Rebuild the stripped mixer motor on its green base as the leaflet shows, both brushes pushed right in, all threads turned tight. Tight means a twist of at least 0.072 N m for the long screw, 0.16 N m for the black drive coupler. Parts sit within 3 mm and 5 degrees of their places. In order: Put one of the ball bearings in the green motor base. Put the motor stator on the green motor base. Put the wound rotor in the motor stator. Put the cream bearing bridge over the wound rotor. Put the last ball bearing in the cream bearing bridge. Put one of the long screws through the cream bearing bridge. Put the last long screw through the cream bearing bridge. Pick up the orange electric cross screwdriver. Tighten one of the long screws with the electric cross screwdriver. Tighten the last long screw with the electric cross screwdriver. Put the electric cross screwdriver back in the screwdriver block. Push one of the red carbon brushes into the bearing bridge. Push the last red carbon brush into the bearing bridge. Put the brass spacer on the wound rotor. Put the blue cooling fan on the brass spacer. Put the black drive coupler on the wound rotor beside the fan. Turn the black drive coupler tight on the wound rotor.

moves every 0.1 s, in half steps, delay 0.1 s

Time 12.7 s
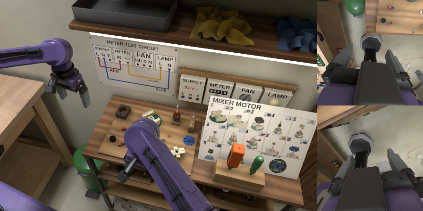C548 R492676337500600500592500461094e532634264 L425660401500600500592500460094e352597359

hold
B503500506
B511500520
R500500503 B522501539
L499504508 B531502555
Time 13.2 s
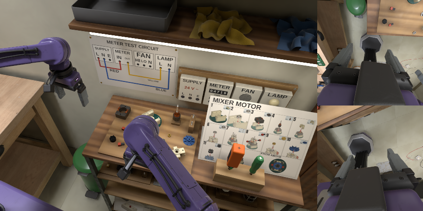C548 R491676341500600501593500464094e533634268 L422659403500600501593500463094e352597360

R498502514 L496506512 B536502563
B535502560
B530501552
B520501536
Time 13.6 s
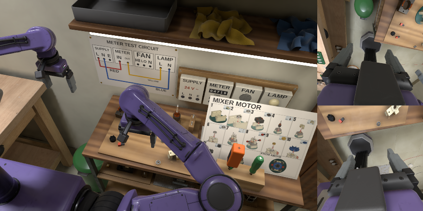C548 R483677371500600500598500480094e538633303 L405660421500600499598500480094e343597363

R501498488 B509500517
L503496492
L506496493
hold
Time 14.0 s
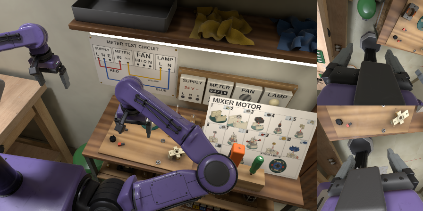C548 R481676377500600500599500485094e538633317 L399660423500600500599500485094e340597364

R501500502
hold
hold
hold
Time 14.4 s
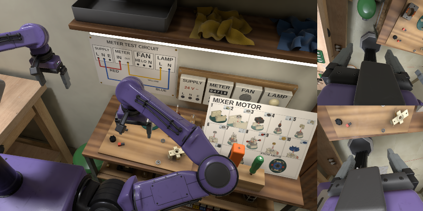C548 R481677377500600500599500485094e538634317 L400660423500600500599500484094e340597364

hold
hold
hold
R514520518500498500460 L479514496
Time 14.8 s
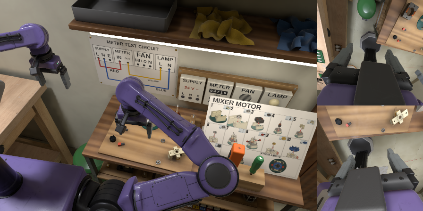C548 R481676377500600500599500485094e538634317 L400659423500600500599500484094e340597364

R531544535500494500460 L458528490
R551574556500492500460 L450538487
R563594573500490500500 L458538490
R570610580500488500500 L476528495
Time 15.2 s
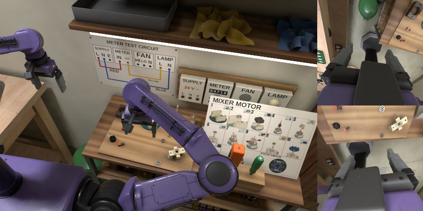C548 R486684383500600500599500488081e539636318 L394664421500600500599500484094e336597363

R576616582502488499473
R574622579502488499500 L497504499
R570624574502488499500e500536539
R559624566502490499500
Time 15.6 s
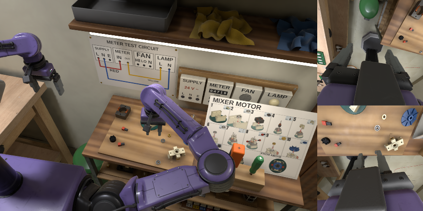C548 R499704397499600499600501494038e540641323 L392667421500600500599500484094e333598362

R551618556504490498500
R535600539
R521576523 L500500500
R509544511502498499500
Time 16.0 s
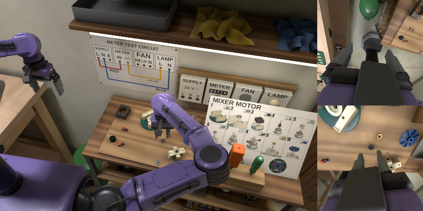C548 R507723406500600499600500499038e539646331 L392667421500600500599500484094e333598362

R503520503
hold
hold
hold
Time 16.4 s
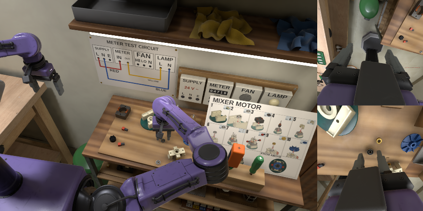C548 R507727406500600500600500500038e538648332 L392667421500600500599500484094e333598362

hold
R500514500
R498528501
R500536500
R498532501
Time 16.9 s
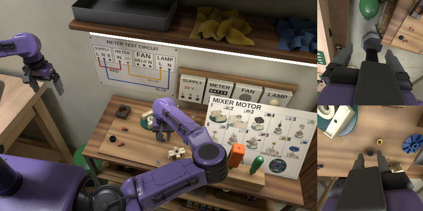C548 R507730406500600500600500500038e538648333 L392667421500600500599500484094e333598362

R500520500
hold
hold
hold
R500500500500500500462
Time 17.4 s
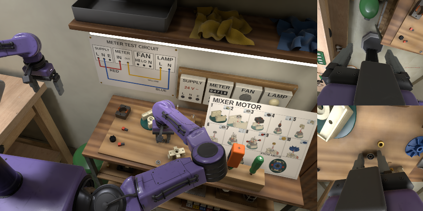C548 R507733406500600500600500500038e538649334 L392667421500600500599500484094e333598362

hold
hold
hold
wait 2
R499486503
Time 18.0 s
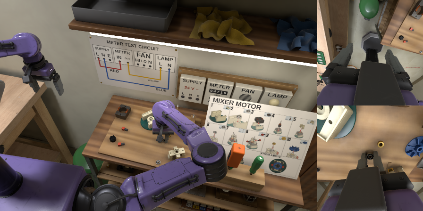C548 R507733406500600500600500500021e538649334 L392667421500600500599500484094e333598362

R496462506500496500500
R486440528500484500500e492484512
R469430559500466500500e476478545
R452438593500448500500e455474581
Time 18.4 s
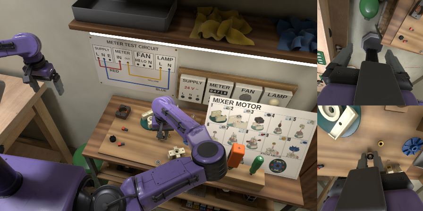C548 R506727409500600500600500505021e538647334 L392667421500600500599500484094e333598362

R437456620500434500500e436482607
R434480623502432499500e428498608
R441500609502440499500
R458518578503456501500
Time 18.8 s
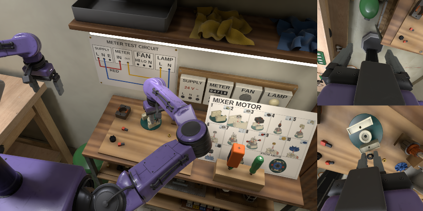C548 R496720428500600499592500540021e528644350 L392667421500600500599500484094e333597362

R477534543503476501500
R492536517
R501526502
hold
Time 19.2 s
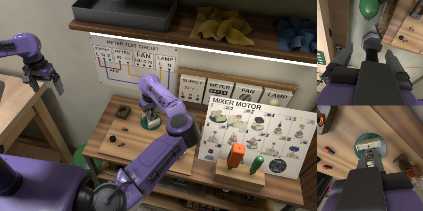C548 R492724436500600500585500553021e521648360 L392667421500600500599500484094e333598362

hold
hold
R500506500
R500512500500498500500
R500518500
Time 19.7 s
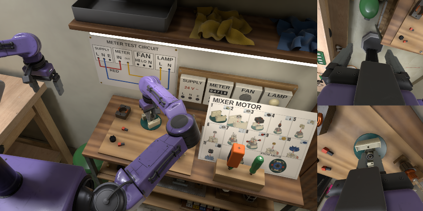C548 R492725435500600500585500553021e521648359 L392667421500600500599500484094e333598362

R500516500
R500512500
hold
R500506500
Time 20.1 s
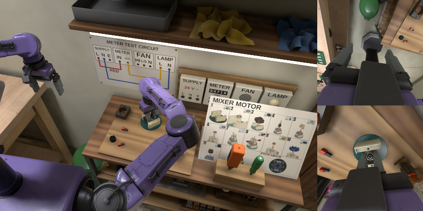C548 R492727436500600500584500554021e521649360 L392667421500600500599500484094e333598362

hold
hold
R500500500500500500510
R500498500500500500508
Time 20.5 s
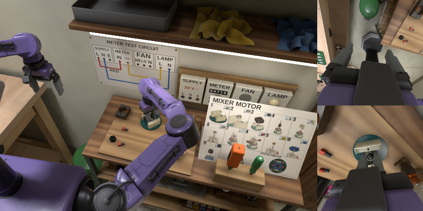C548 R492728436500600500584500554021e521649360 L392667421500600500599500484094e333598362

R500494500
R500490500
R500488500
hold
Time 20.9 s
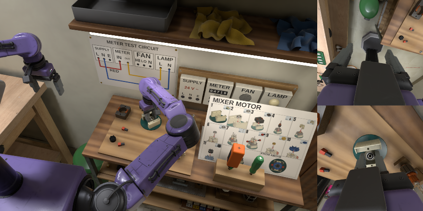C548 R492727436500600500584500554029e521649360 L392667421500600500599500484094e333598362

hold
R500500500
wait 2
R499500498500500500483
R499502498
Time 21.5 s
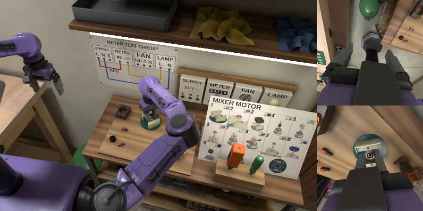C548 R492726436500600500584500554029e521648360 L392667421500600500599500484094e333598362

R499506498
R502512499
R500514500
R502518499
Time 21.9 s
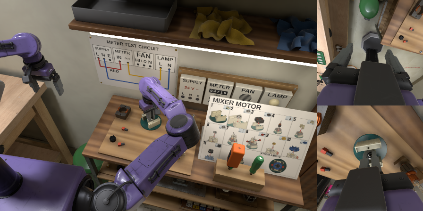C548 R492726435500600501584500554012e521648360 L392667421500600500599500484094e333598362

hold
hold
hold
R500508500e502506499
R500500500e502502499
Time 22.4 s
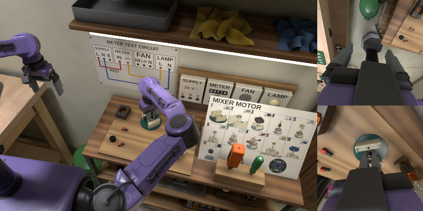C548 R492726435500600501584500554012e521648360 L391667420500600500599500484094e333598362

R500498500e502502499
Re502502499
R500498500
hold
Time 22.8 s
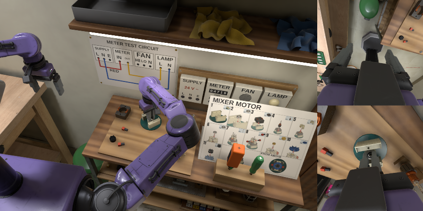C548 R492726435500600500584500554012e521649360 L392667421500600500599500484094e333598362

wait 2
R500500500500500500517
R500502500
R500506500
R500510500
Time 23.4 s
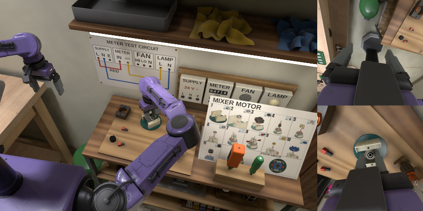C548 R492726435500600500584500554029e521649360 L392667421500600500599500484094e333598362

R500510500
R500508500
R499506498
hold
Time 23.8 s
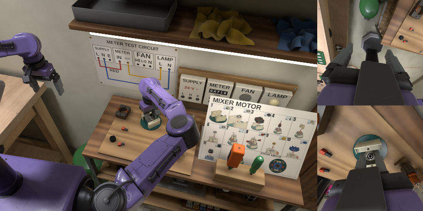C548 R492728436500600500584500554029e521649360 L392667421500600500599500484094e333598362

hold
hold
R500502500500500500471
R500500500
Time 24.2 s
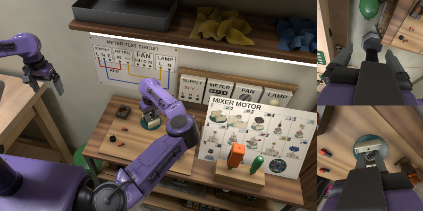C548 R492728435500600500584500554029e521649360 L392667421500600500599500484094e333598362

hold
hold
R500496500
R500490500
R500486500
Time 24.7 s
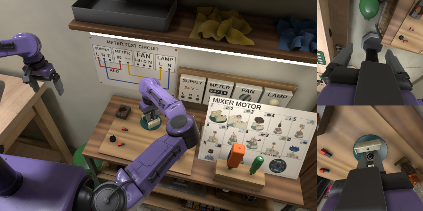C548 R492728436500600500584500554021e521649360 L392667421500600500599500484094e333598362

R499486503
R497494503
R496500506
R497506503
